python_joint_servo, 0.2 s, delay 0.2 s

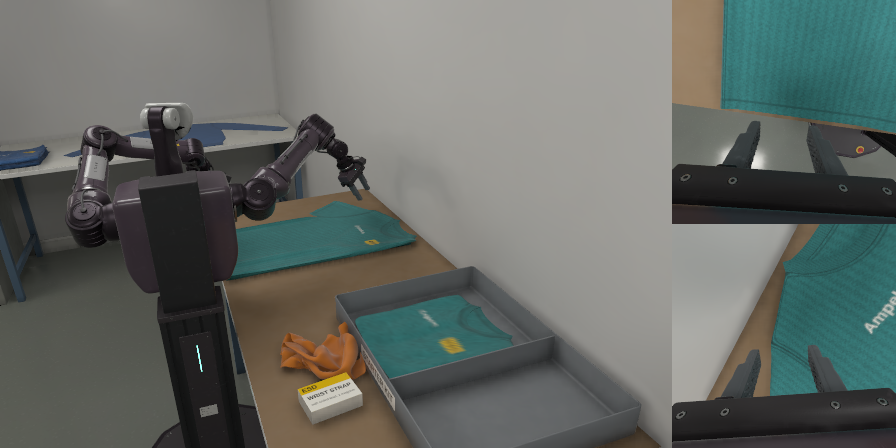R joints -44 133 7 64 -63 18 58, 495 -680 907, 1 -45 -89, -61 70 -37, 52. L joints 121 -2 -111 88 -62 31 -81, 447 -102 897, 1 -10 -99, -100 -9 0, 52. Torso joints 600. Base. Camera -1374 -62 1645, 88 -24 -40, -28 -96 -5
right.servo_j([-0.767, 2.315, 0.120, 1.115, -1.094, 0.320, 1.009])
right.gripper.move(0.052)
left.servo_j([2.112, -0.034, -1.945, 1.534, -1.075, 0.542, -1.415])
left.gripper.move(0.052)
torso.move(0.600)
base.move(0.000, 0.000, 0.000)

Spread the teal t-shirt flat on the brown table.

right.servo_j([-0.766, 2.311, 0.034, 1.124, -1.009, 0.349, 0.742])
left.servo_j([2.085, -0.049, -1.952, 1.525, -1.051, 0.521, -1.422])
